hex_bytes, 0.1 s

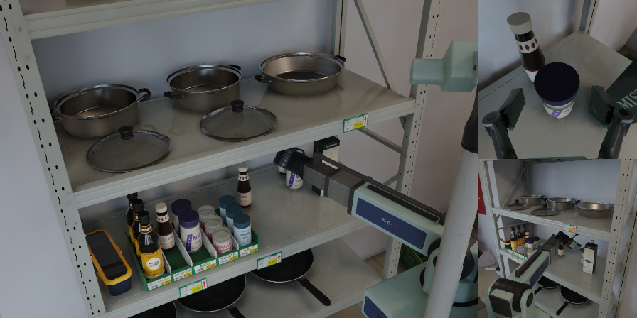R 171 931 1556, 21 53 82, 97 0 -25, 87. Base. Camera 1075, -2 51 86, 100 5 0

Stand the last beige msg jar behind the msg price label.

80180085380080080016B800800800
